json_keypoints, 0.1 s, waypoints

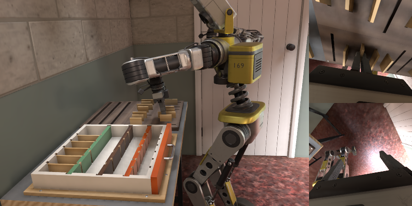R 270 -395 210, 0 0 -100, 0 -100 0, 110. L 250 213 24, -16 -8 -98, 44 -90 0, 5. Base. Camera -431 1212 455, 57 -77 -30, -82 -58 -6
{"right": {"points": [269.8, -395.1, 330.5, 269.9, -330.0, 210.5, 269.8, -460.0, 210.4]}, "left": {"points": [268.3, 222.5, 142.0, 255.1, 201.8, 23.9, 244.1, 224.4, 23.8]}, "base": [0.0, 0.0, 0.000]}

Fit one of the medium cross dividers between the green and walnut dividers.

{"right": {"points": [269.9, -394.3, 330.8, 270.0, -329.2, 210.8, 269.9, -459.2, 210.7]}, "left": {"points": [268.1, 222.5, 142.4, 253.8, 204.1, 24.3, 245.1, 222.1, 24.2]}, "base": [0.3, -0.1, 0.000]}
